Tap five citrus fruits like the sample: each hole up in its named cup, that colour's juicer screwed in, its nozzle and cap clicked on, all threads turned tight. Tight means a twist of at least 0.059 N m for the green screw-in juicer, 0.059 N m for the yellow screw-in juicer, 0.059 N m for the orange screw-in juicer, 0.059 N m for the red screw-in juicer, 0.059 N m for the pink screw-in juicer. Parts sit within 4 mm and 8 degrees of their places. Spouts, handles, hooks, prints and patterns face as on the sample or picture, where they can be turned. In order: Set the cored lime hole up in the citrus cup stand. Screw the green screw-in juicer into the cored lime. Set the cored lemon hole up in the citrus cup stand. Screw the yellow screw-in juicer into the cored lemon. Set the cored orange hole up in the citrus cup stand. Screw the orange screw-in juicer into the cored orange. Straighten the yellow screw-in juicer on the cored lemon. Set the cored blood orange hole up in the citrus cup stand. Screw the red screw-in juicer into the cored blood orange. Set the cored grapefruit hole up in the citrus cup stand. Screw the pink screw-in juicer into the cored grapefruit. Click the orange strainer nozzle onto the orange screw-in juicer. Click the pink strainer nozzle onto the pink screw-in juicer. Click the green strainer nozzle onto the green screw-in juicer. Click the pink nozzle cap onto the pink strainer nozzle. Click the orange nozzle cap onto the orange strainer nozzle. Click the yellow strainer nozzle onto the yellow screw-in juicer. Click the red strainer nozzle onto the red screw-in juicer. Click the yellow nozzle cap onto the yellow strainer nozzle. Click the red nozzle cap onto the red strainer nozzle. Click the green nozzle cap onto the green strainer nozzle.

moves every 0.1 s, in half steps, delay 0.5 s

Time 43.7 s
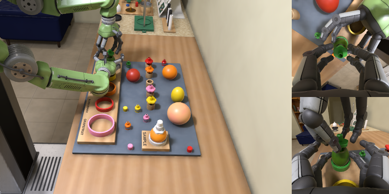C541 R466666512507510599600500492100t519441647i518558647m482530649r482469650e404617420 L466658512501600500422500438035t519526646i518474647m482474646r482526647e388600508

Lt500497498i500507497m500506497r500494497
Re500498500 L498500499500504500500t500492496i500514494m500513494r500487494e502508501
L498502499500524500500t500490496i500515494m500514494r500485494
L497502501500548500500t500493497i500511496m500510496r500489496
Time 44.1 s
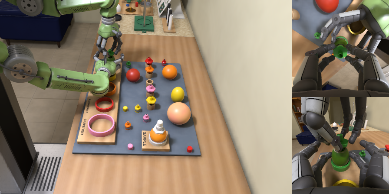C541 R466666511508510599600500492100t519441647i518558647m482530649r482469650e404618419 L466658512501600500421500438022t519519647i518481647m482480647r482520647e388601508

L498502499500576500500
L498502499500596500500t499493497i500512495m500511496r500488495
L498502499501608498500t499492497i500514495m500513496r500486495
L498502499501610498500t499491497i500515494m500515495r500484494
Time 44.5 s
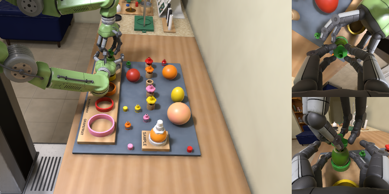C541 R466666511508510599600500492100t519441647i518558647m482530649r482469650e404618419 L466658512501600500421500439019t519517646i518483646m482482646r482519646e389601508

L498502499503610499500t500490496m500515494
L498502499502608501500i500516494
L498502499500610500500
L497504501500610500500
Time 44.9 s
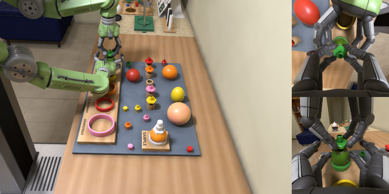C541 R466666511508510599600500492100t519441647i518558647m482530649r482469650e404618420 L466659512500600499400500494017t519517646i518483646m482482646r482518646e389604509

L498502499501608498500
L498502499501608498500
L498502499501610498500
L498502499502610501500
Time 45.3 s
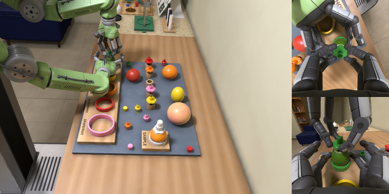C541 R466666511508510599600500492100t519441647i518558647m482530649r482469650e404618420 L466660512500600500425500566017t519516645i518483646m482483646r482518646e389607509

L498502499502608501500
L498502499501608498500
L498502499501610498500
L498502499501610498500
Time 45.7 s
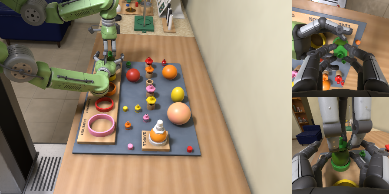C541 R466666511508510599600500492100t519441647i518558647m482530649r482469650e404618420 L466660512501600499494501600017t519516645i518484646m482483645r482518646e389611509

L498502499500608500500
L498502499500608500500
L498502499500610500500
L498502499501608498500
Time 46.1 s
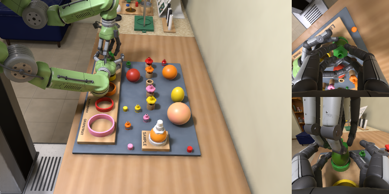C541 R466666511508510599600500492100t519441647i518558647m482530649r482469650e404618419 L466661512501600500566500575017t519516645i518484646m482483645r482518646e390615509

L498500499501592498500
L498500499500570500500
L498500499500540500500m501513495r501483493
L498500499500518500500
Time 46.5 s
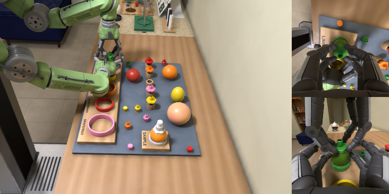C541 R466666511508510599600500492100t519441647i518558647m482530649r482469650e404618419 L466662512500600500598500517017t519516645i518484646m482483645r482518646e391618509

R497498501501498498500 Lt498492497i501517493m501512496r501483493
hold
hold
Rm500510500r500490500
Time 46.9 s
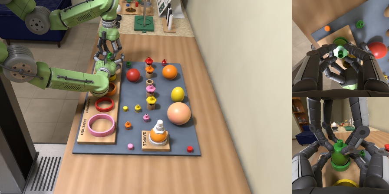C541 R466666511508510599600500492100t519441647i518558647m482529649r482469650e403618419 L466662512501600500589499454017t520515645i518483646m482484645r482518646e391621509

Rm500518501r500482500
Rm500518501r500482500
Rm500518499r500482499 L498500499i501516494m501513495r501485494
Rm500515498r500488497
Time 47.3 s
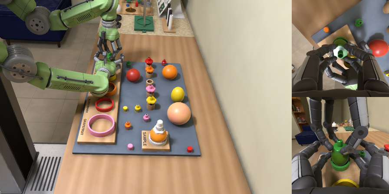C541 R466666511509510599600500491100t519441647i518558647m482529649r482468651e403618419 L466662513500600500585499448017t520515645i518482646m482484645r482518646e392621509

Rm500511497r500492497
Rm500506498r500496497 Li501516494m501513495r501485494
Rm500502499r500499498 Li501516494m501513495r501485494
Li501516493m501513495r501485494
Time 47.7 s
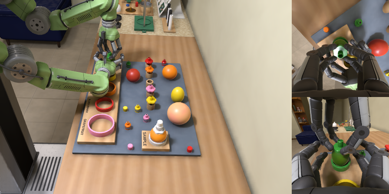C541 R466666511508510599600500492100t519441647i518558647m482543650r482454651e403618419 L466662512500600500585499447017t519516645i518483646m482483646r482517645e392621509

Li501516493m501513495r501485494
Li501516494m501513495r501485494
Li501516494m501513495r501485494
Rr500499500 Lt499493498i501512496m501510497r501489496
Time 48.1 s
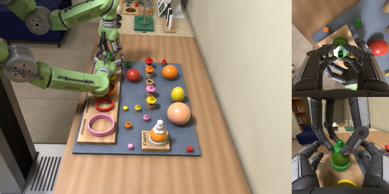C541 R466666511508510599600500492100t519442647i518558647m482557647r482443648e404618419 L466662512500600500585499447017t519516645i518483646m482483645r482517645e392621509

R497498501 Lt500498499i500504499m500504499r500496499
R498496496 L498498499t500501500i500499500m500499500r500501500
R495492478 Lt500501500i500499500m500499500r500501500
R495490453 Lt500502500i500498500m500498500r500501500
R498486427 Lt500502500i500498500m500498500r500502500
R502480410 L497494498t499506500i500494500m500494500r500506500
R518474404503498499500 L498474499t499514500i500487500m500486500r500514500
R531468405 L499450497500498500500t499517500i500482500m500482500r500517500
R540466407504496501500 L510432492498490499500t500518500i500481500m500481500r500519500
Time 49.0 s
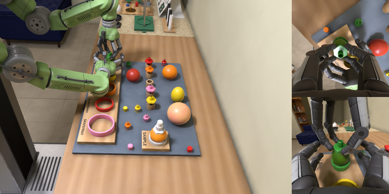C541 R466666510507510599600500493100t519442647i518558647m482558647r482442647e403618419 L466662512500600500585499447020t520518646i518481646m482482646r482519646e392621509

R540466407504496501500 L523430484494480501500t500515500i500484500m500484500r500515500
R540464407504496501500e521498490 L546460466491460503500e544440498
R540462407503496499500 L567496448486440503500e557458497
R540464407503496499500 L578516439484432502500
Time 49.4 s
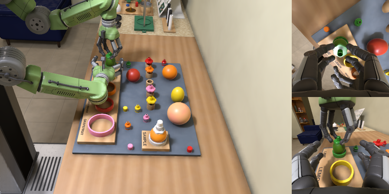C541 R467662493507510599600500493100t519442647i518558647m482558647r482442647e398617413 L465660512500600499585499447033t519525646i518476646m482476646r482525646e392620509

R541464408504496501500 L581518438483430501500
R540464407504496501500 L580518440482428498500
R540462407506496499500 L578518439482428495500
R537462407 L577518441483430493500
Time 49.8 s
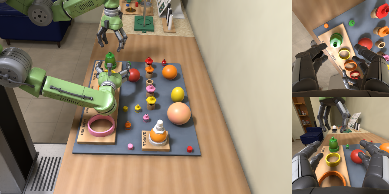C541 R475655474505507600600500495100t519442647i518558647m482558647r482442647e403616410 L471648509500600496592499461073t519545646i518456646m482456646r482544646e398610509

R537462407503496499500 L578518439482430491500
R538464410503496499500e564478453 L577518441484430487500e517504492
R535468418503496499500 L576518440487432487500
R526474438503498499500 L574518441487434487500
